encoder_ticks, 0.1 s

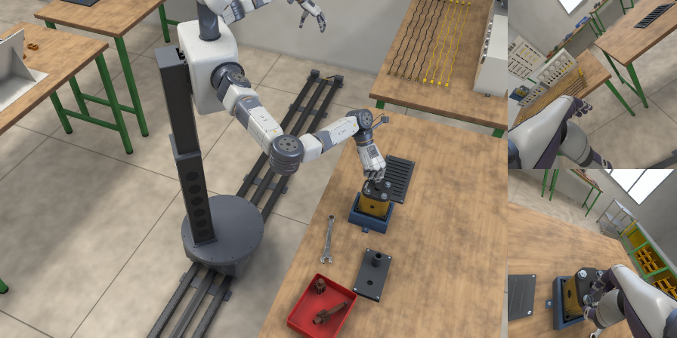R joints 63 81 -70 104 48 -94 104, 473 -553 183, 0 0 -100, 16 -99 0, 12, tips 14 28 124, 15 65 126, 7 45 63, -10 43 56, -22 42 51. L joints 60 54 -40 65 87 -75 -40, 645 425 217, 0 0 -100, -76 65 0, 96, tips 15 10 123, 21 -103 125, 4 -104 126, -13 -104 122, -29 -103 103. Torso joints 815. Base. Camera -217 -1457 1372, 19 66 -73, 95 -30 -3
2767,2964,1253,3230,2598,979,3230,12,14,28,124,15,65,126,7,45,63,-10,43,56,-22,42,51,2734,2657,1587,2790,3036,1195,1590,96,15,10,123,21,-103,125,4,-104,126,-13,-104,122,-29,-103,103,815,0,0,2048

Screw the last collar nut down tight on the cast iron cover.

2729,3079,1249,3286,2619,1270,2930,12,15,27,124,15,66,125,7,43,67,-10,42,60,-21,40,54,2735,2656,1587,2789,3036,1195,1590,96,15,10,123,21,-103,125,4,-105,126,-13,-104,122,-28,-103,103,815,0,0,2048
